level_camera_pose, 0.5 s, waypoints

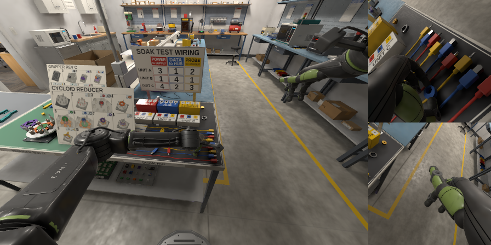R 343 201 323, 1 100 -1, 13 1 99, 0, tips 55 104 74, 21 71 125, 4 133 118, -13 73 121, -40 122 86. L 67 516 373, 0 100 1, -31 1 -95, 11, tips 17 -26 107, 18 -59 108, 6 -44 67, -10 -40 59, -21 -40 54. Base. Head 0 41. Camera 1396, 0 66 75, 100 0 0
R586550331501600499513501599000t500500500i500500500m500500500r500500500l500500500 L517629343500600501469501405011t500500500i500500500m500500500r500500500l500500500 B500500500 E500500

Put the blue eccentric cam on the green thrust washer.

Rt500500501l500501498 L517622343500600501469501405000t500498499i501505498m500499497r499498498l500499499 E501500
